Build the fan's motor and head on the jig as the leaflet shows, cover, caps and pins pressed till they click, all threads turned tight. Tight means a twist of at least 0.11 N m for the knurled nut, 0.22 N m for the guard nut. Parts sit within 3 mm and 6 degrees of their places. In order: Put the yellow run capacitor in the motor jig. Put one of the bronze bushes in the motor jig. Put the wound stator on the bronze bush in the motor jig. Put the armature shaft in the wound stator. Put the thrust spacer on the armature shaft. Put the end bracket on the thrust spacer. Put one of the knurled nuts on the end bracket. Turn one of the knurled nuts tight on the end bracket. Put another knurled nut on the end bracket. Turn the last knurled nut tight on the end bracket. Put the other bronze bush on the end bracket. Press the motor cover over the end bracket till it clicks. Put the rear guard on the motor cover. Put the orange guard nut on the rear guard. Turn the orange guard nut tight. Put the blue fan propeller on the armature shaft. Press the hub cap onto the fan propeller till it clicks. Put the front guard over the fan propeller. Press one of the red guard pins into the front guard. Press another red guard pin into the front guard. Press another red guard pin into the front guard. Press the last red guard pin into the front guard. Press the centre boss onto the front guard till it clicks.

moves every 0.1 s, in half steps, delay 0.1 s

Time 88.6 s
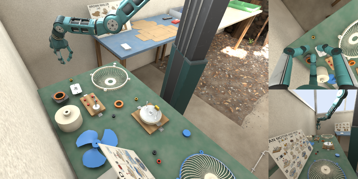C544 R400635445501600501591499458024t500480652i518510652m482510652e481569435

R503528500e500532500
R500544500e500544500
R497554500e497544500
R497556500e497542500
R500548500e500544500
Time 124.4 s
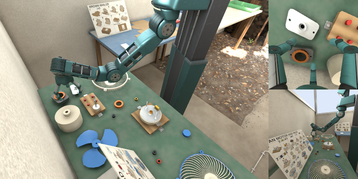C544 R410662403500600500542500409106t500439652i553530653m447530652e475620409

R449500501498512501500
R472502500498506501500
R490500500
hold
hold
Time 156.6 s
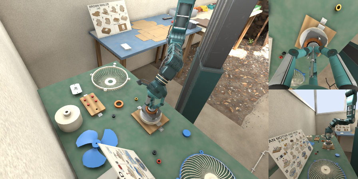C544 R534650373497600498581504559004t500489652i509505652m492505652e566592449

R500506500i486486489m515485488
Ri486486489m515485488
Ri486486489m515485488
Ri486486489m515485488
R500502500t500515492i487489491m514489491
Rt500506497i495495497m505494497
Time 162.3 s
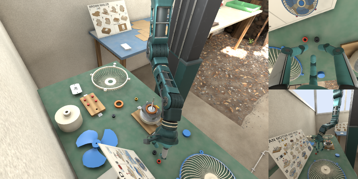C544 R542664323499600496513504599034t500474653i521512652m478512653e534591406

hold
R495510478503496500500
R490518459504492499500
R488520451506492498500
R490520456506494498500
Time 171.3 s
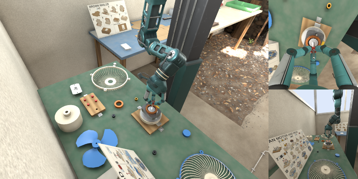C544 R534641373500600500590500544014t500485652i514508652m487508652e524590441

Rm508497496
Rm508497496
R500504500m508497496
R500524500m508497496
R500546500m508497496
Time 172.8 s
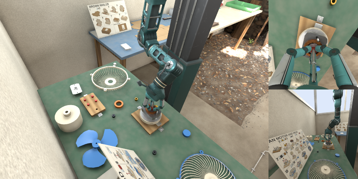C544 R534653373500600500590500544015t500484652i514508652m486508652e524590441

Rt500498500i502501500m498501500
Rt500497500i502501500m498501500
Rt500497500i503502500m497502500
Ri502501500
hold
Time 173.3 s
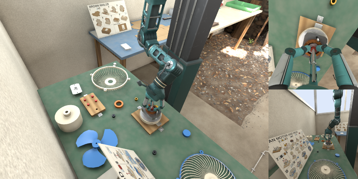C544 R534653373500600500590500544022t500481653i517510652m483510652e524590441

hold
R500496500
R500478500
R500452500t500499500
R499426498
R500412500
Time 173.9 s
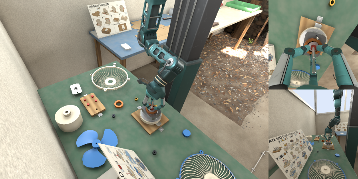C544 R534644373500600500590500544024t500480653i518510652m483510652e524590441

R500420500
R500440500
R500470500
R500490500
hold
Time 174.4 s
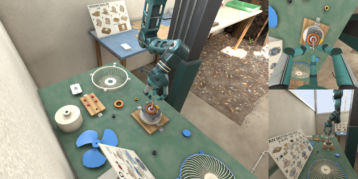C544 R534631373500600500590500544024t500480653i518510652m483510652e524591439

hold
R480496498500508500500t500494500i505503500m495503500
R456494497500516500500t500489500i510506500m490506500
R421502496500530500500t500484500i514508500m486508500
R392516499500540500500t500483500i516509500m484509500
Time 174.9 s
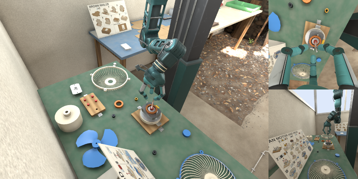C544 R525630372501600500594499533043t500469653i526515652m474515652e528591440

R373528507500544500500t500482500i517510500m483510500
R368536513500542503500t500482500i517510500m483510500
R370540519500540503500t500483500i515509500m485509500
R371544524500538503500
R371544529500534503500
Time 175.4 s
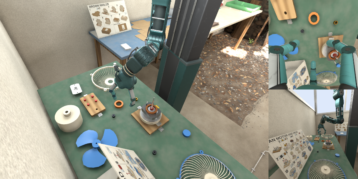C544 R492640376502600500600498497095t500443653i548528653m452528652e537592434

R372544534501532504500
R374542540501530504500
R378540547500528503500
R377538555500524503500
R379536561501522502500
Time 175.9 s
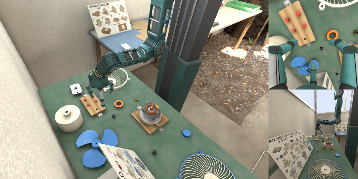C544 R460650386501600500596499472099t500442653i550529653m450529652e529592421

R383536566501520502500
R386536569501518504500
R390536574501516504500
R391534578501516502500
R396534581501514502500
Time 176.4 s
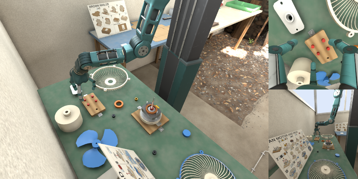C544 R431660405501600500590499456099t500442653i550529653m450529652e509589416

R406532581501512502500
R426526567501510502500
R447518549501508502500
R474510525
R491502508
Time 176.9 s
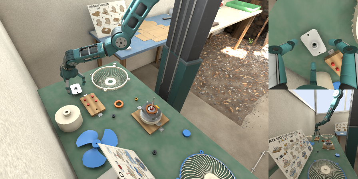C544 R414666420501600500586499449099t500442653i550529653m450529652e489581418

hold
hold
hold
hold
R500518500t500503500i498499500m503498500
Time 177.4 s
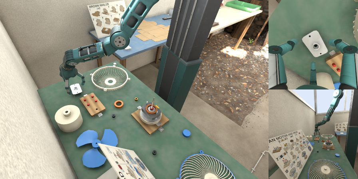C544 R414665420501600500586500449099t500442653i550529653m450529652e489581418

R502534499t500505500i496498500m505497500
R502532499498500501500
R499522498t500504500i496498500m505497500
R498510501t500504500i496498500m505497500
R500504500t500504500i496498500
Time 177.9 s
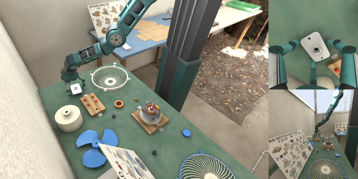C544 R414672420500600500586500449087t500448653i545526652m456525652e484578417

Rt500504500i496498500m504497500
Rt500505500i496498500m504498500
Rt500505500i496497500m504498500
Rt500505500i496497500m504498500
Rt500502500i497498500m502499500
Rt500505499i493496499m507496499
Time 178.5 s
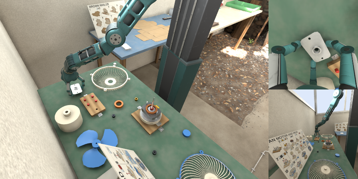C544 R414672420500600500586500449077t500453653i542524653m461523652e484578417

Rt500508498i488493498m511494498
Rt500509498i487493497m512494497
Ri486492497m510495498
Rt500504499i487493497
Ri487493498
Rm509496499
Rm509496499
Ri487493498m510497498
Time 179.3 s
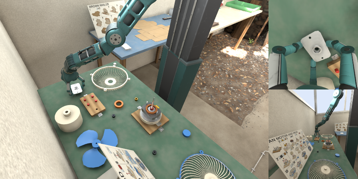C544 R414672420500600500586500449072t500458652i542524652m464521652e484578417

Ri487493498m510497498
Ri487493498m510497498
Ri487493498m510498498
Ri487493498m510498498
Ri487493498m510498498
Rt500503500i486493498m511499498
Ri486493498m511499498
Ri486494498m511499498
Ri486494498m511499498
Ri486494498m511500498
Ri486494498m511500498
Ri486494498m511500498
Ri486494498m511500498
Rt500502500i486494498m511500498
Ri486494498m511500498
Ri486494498m511500498
Ri486494497m510500498
Ri486494497m510500498
Ri486494497m510500498
Ri486494498m510500498
Ri486494498m511500498
Ri486494498m511500498
Ri486494498m510500498
R500498500i486494498m510500498
R500494500i486494498m510500498
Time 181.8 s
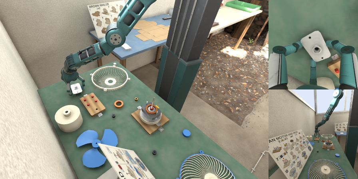C544 R414672420500600500586500449072t500457652i542524652m464521652e484578417

R500490500i486494498m510500498
R502486499i486494498m510500499
R514482491500498500500i486494498m510500499
R526478481500494500500i486495498m510500499
R544474466500492500500i486494498m511500498
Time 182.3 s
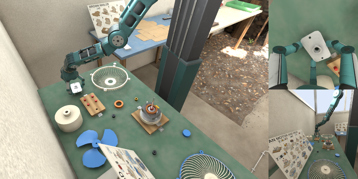C544 R416668419500600500587500450072t500457652i542524652m463521652e491582417

R558468451500490500500i486495498m511500498
R574464441500488500500i486495498m511500498
R577460439500486500500i486495498m510500498
R580462436500486500500i486495498m510500498
R578464435500486500500i486495498m510500498
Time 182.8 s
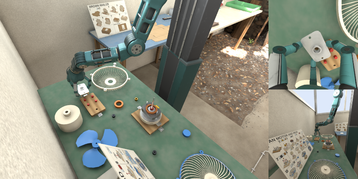C544 R432660405499600500591501459072t500457652i542524652m464521652e513590417

R580466434499486498500i486495498m510500499
R580468434499486498500i486495498m510500499
R581468435500486497500i486495498m510500499
R580468434499486498500i485495498m511500499
R580468434499486498500i485495498m511500498
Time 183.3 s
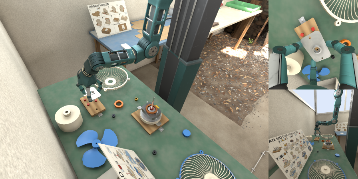C544 R454651389500600501596500471072t500457652i542524652m463521652e527592420

R580468434499486498500i485495498m511500498
R580468434499486498500i486495498m511500498
R580468434499486498500i486495498m510500498
R580468434499486498500i486495498m510500498
R580468431500486500500i486495498m510500498
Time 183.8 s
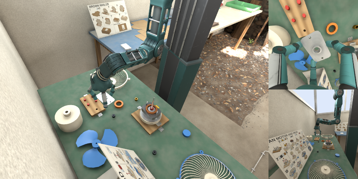C544 R475643372499600500599501484072t500457652i542524652m464521652e531592422

R580468431499486498500i485495498m510500498
R579468432500486497500i485495498m510500499
R579466432500486497500i485495498m510500499
R580466431499484498500i485495498m510500499
R580466431499486498500i485495498m511500498
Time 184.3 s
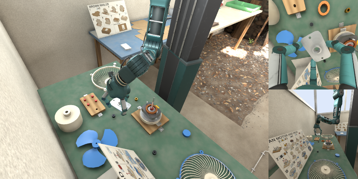C544 R496634355500600501600501496072t500457652i542524652m463521652e530592416

R582466432499486498500i485495498m511500498
R577468436500486500500i485496498m511500498
R569472442502488499500i485496498m510500498
R554478455500490497500i485496498m510500498
R538484468i485496498m510500498
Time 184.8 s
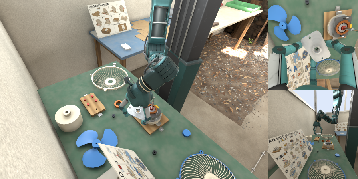C544 R516626340499600501600501508072t500457652i542524652m464521652e532590402

R520492483499496498500i485496498m510500499
R506496495i485496498m510500499
Ri485496498m510500499
Ri485496497m511499498
Ri485496497m511499498
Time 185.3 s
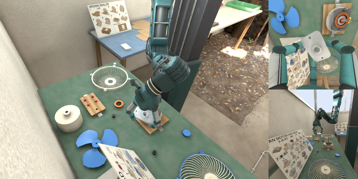C544 R519625337500600500599500511072t500457652i542524652m463521652e533589400

Ri485496498m511499498
Ri485496498m511499498 B497500496
Ri485496498m511499498 B489500486
Ri485496498m511499498 B478501470
Ri485496498m510500498 B466501454
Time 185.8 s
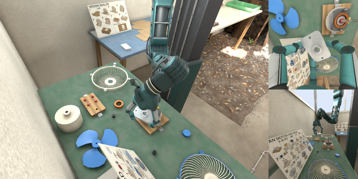C544 R519625340501600500600499505072t500457652i542524652m464521652e536589403

R507496505i485496498m510500498 B456502441
Ri485496498m510500498 B449503432
R504498502i485496498m510499498 B445504425
R500500500i485496498m510499498 B443504424
Ri485496498m510499498 B444504427
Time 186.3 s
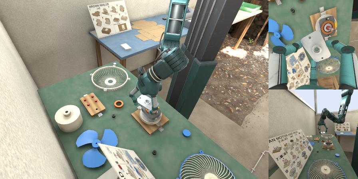C544 R523625358500600500599500483072t500457652i542524652m464521652e554590415

Ri485496498m510499498 B448504432
Ri485496498m510499499 B455503441
Rt501502499i485496498m510499499 B464502454
Rt501502499i485496498m510499499 B474501468
R495502497i485496498m511499498 B486501483
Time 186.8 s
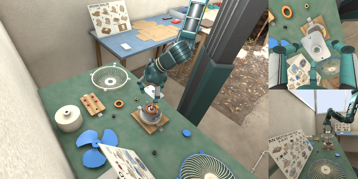C544 R531625371500600500593500464072t500457652i542524652m464521652e571590421

Ri485496498m511499498
Ri485496498m511499498
Ri485497498m511499498
Ri485497498m511499498
Ri485497498m511499498
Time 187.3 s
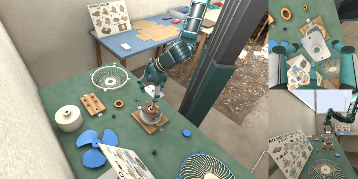C544 R530625371500600500593500463072t500457652i542524652m464521652e572589421

R506498501i485497498m510499498
Ri485497498m510499498
Ri485497498m511499498
R497500500i485497498m510499498
Ri485497498m510499498
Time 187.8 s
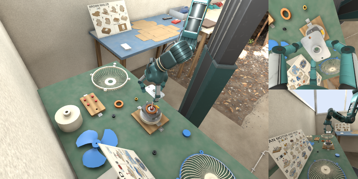C544 R530625371500600500593500463072t500457652i542524652m464521652e572589421

R503500500i485497498m510499498
R504508499i485497498m510499498
R504516499i485497498m510499498
R502522499i485497498m511499498
R502522499i484497498m511499498
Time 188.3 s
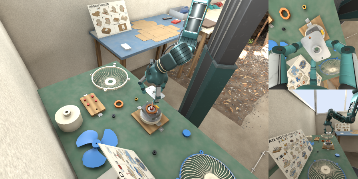C544 R531628371500600500593500463072t500457652i542524652m464521652e573590422

R500514500i484497498m510499498
Ri485497498m510499498
R500500500i485497498m510499498
Ri484497498m510499498
Ri484497498m510499498
Ri485497498m510499498
Ri485497498m511499498
Ri485497498m511499498
